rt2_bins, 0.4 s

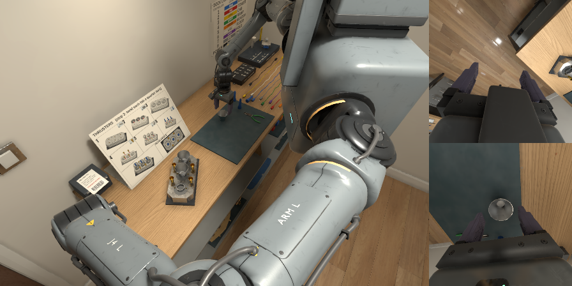R 273 -501 86, -1 0 -100, 86 -50 -1, 73. L 481 374 269, 0 0 -100, 0 -100 0, 94. Base. Camera 249 529 951, 5 -67 -74, -100 -7 0

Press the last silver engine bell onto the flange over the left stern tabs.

0 128 128 123 128 128 128 58 128 128 128 128 128 128 0 128 128 128
